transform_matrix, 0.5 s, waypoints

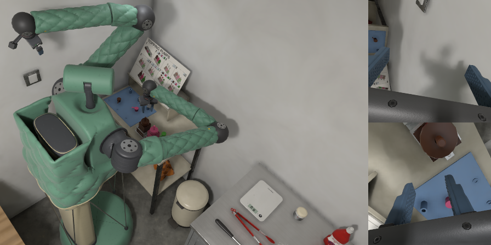R 520 117 163, 0 0 -100, -91 41 0, 44. L 8 363 749, 23 51 -83, -12 86 50, 110. Base. Camera -418 -879 1713, 52 38 -76, 72 -68 15
right matrix: -0.409 -0.912 -0.005 0.520 -0.912 0.409 0.000 0.117 0.002 0.005 -1.000 0.163; gripper: 0.044
left matrix: -0.965 -0.120 0.232 0.008 0.016 0.859 0.512 0.363 -0.260 0.498 -0.827 0.749; gripper: 0.110
base: 0.000 0.000 0.000

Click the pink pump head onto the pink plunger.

right matrix: 0.231 -0.973 -0.002 0.543 -0.973 -0.231 0.000 0.227 0.000 0.002 -1.000 0.112
left matrix: -0.965 -0.120 0.232 0.008 0.016 0.859 0.511 0.365 -0.260 0.497 -0.828 0.748
